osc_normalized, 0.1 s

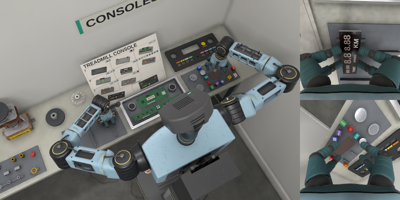R 373 -412 133, 0 -1 -100, 76 65 -1, 47, tips 19 -32 131, 19 32 131, -19 32 131, -19 -32 131. L 420 224 10, 0 0 -100, -100 -2 0, 29, tips 19 22 108, 19 -23 109, -19 -23 109, -19 22 109. Base. Camera -118 229 1435, 34 -17 -92, -45 -89 0

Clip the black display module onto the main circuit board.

[0.000, 0.000, 0.000, 0.000, 0.000, 0.000, 0.14, 0.000, 0.000, 0.000, 0.000, 0.000, 0.000, 0.000, 0.000, 0.000, 0.000, 0.000, 0.000, 0.003, -0.008, 0.083, 0.000, 0.000, 0.000, 0.75, 0.000, 0.018, 0.011, 0.000, -0.019, 0.019, 0.000, -0.025, 0.019, 0.000, 0.024, 0.018, 0.000, 0.000, 0.000]
